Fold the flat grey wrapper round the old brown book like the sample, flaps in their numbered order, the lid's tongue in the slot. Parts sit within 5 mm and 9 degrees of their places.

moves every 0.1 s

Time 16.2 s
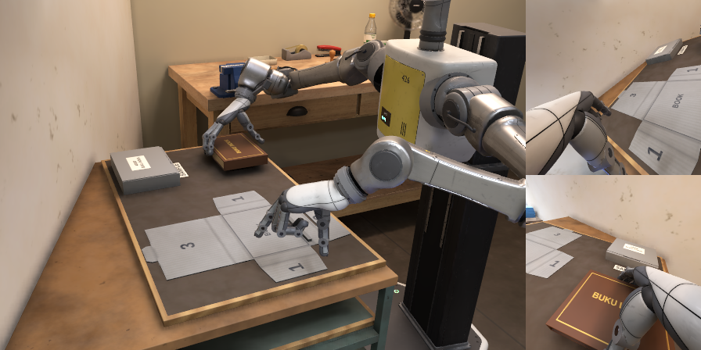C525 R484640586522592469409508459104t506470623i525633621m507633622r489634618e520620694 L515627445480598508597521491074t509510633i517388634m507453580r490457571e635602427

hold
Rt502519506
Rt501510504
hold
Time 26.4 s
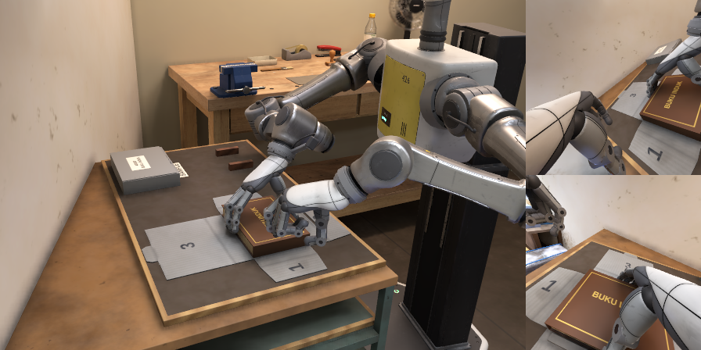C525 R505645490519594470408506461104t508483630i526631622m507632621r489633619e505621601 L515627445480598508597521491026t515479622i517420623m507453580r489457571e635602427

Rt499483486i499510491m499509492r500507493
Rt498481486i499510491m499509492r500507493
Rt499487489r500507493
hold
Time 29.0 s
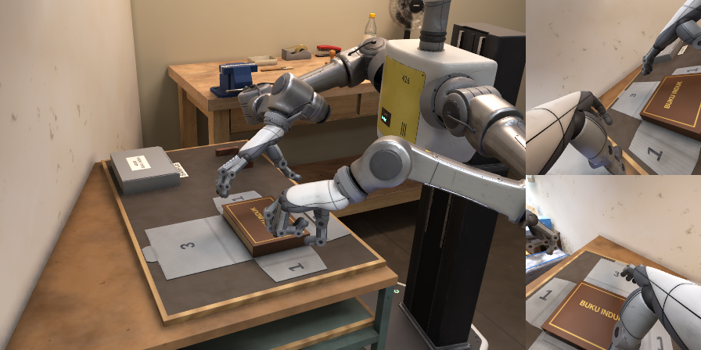C525 R503629497519594470408506461104t506462616i524642614m506639614r489642608e499612605 L515627445480598508597521491026t515479622i517420623m507453580r489457571e635602427

Rt502516512i494476519m498433502r497443512
Rt502522514i493474518m500420479r499411485
Rt502520511i495483510m502440461r501425461
Rt502513505i498490504m503473468r503464456
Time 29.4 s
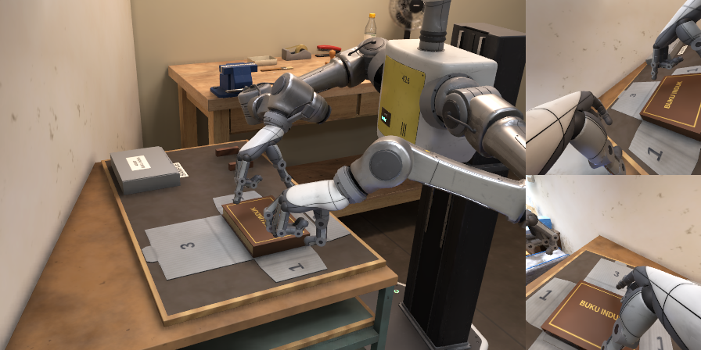C525 R503629497519594470408506461081t508486632i516616633m506552589r488547588e499612605 L515627445480598508597521491026t515479622i517420623m507453580r489457571e635602427

Rt501506502
Rm500498495
Rr500499497
hold
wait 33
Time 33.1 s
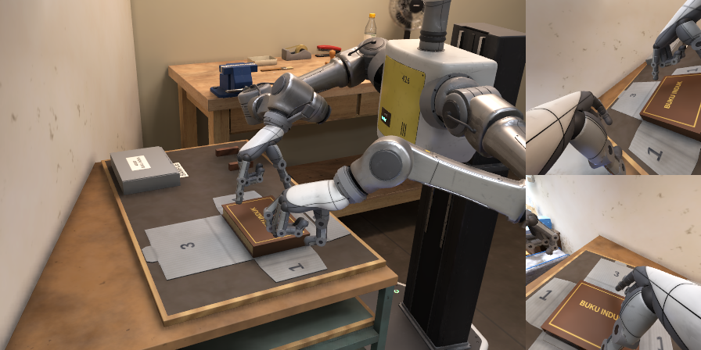C525 R503629497519594470408506461074t509490633i516612634m507547580r489543572e499612605 L515627445480598508597521491026t515479622i517420623m507453580r489457571e635602427

R497498507500498502500t501507501i500492501 L500502502499500500500
R492496514501495504500t502510501i500488501 L500506502
R486495523502491507500t502511501i500487501 L500510503499500499500
R482495528503489509500t502510500i500489499 L500513503498500499500
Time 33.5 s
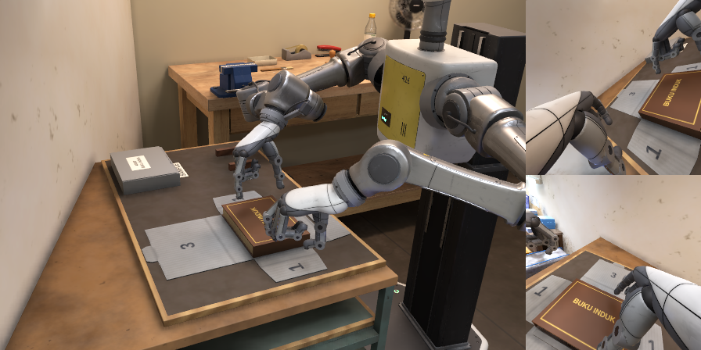C525 R499628503515595473411501454058t510500634i517600635m507547580r489543572e497611611 L515629446480598508598520491026t515479622i517420623m507453580r489457571e635603427

R480496531503488509500t502510497i500490495 L500515503
R480498531503488509500t502510494i499490492 L500515503498500500500
R481502531503487510500t503510491i500491490 L500515503498500499500
R481506531504487510500t502510491i500496495e496495537 L500515503498500499500
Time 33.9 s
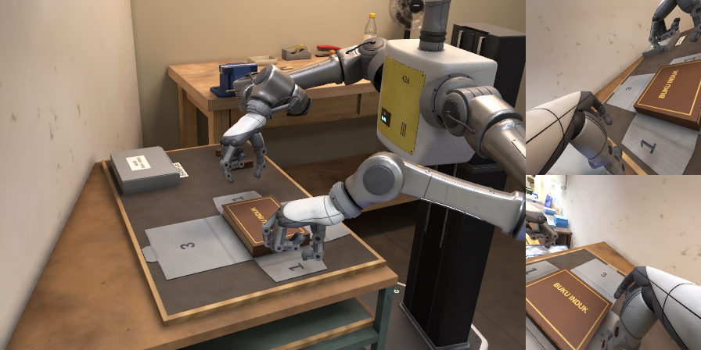C525 R490628515505598479421491439036t513514628i516585627m507547580r489543572e494609626 L515636446481598505598519490026t515479622i517420623m507453580r489457571e634607427

R482511530504488510500t501504495i500496497e498497536 L500515503498500499500
R483516527503488509500t500502498i500497499e501502533 L500515503498500499500
R487524522503488509500t500500499e503508529 L500515502498500500500
R490528518503489509500t500502499 L500514502498500500500
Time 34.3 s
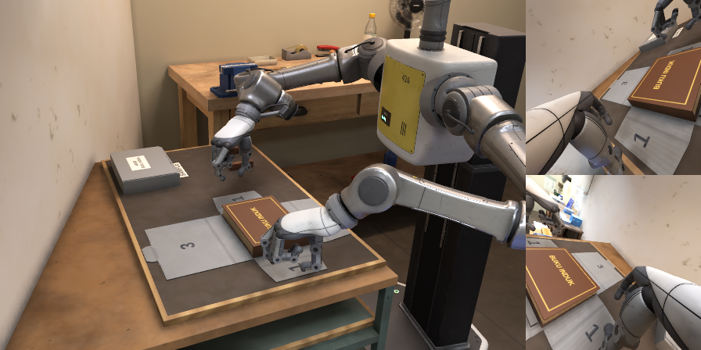C525 R483634525496599484433485427030t514518623i516581624m507547580r489543572e494609641 L514642447483598503598517490026t515479622i517420623m507453580r489457571e634611428

R494528512502492506500t500503500 L500512502
R496524507501496503500t500502501i501496499m500500499r500500499 L500509502
R499519504t500499500i500499500m500499500 L501507502
R500514502t500500499i500499500 L501505502
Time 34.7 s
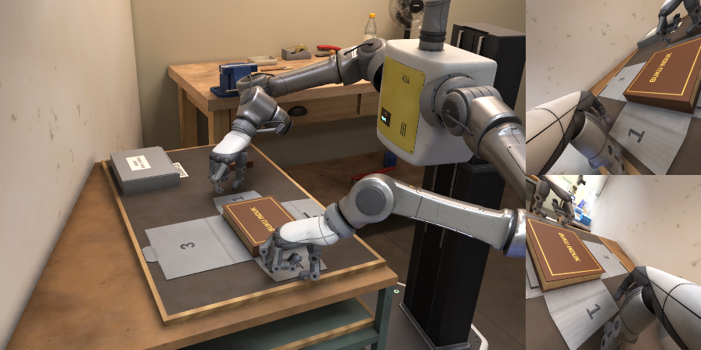C525 R480645530490598486442483420026t515521623i517578623m507547580r489543571e496615646 L514647447483598502598517490026t515479622i517420623m507453580r489457571e634614429

R501509501i499502500
R501505501t500501500i500502500 L501501501
Lt500501501
hold
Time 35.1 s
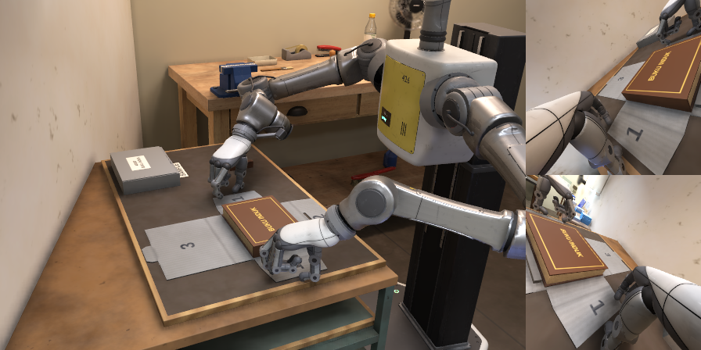C525 R480648530490598486442483420026t515521621i517580623m507547580r489543571e497616646 L514648447483598501598517490025t515478621i517420623m507453580r489457571e634614429

Rt500500501 L500501501
hold
Rt500500502 L500501502
R501501498 L499500504
R502500495 L498500507t500502501
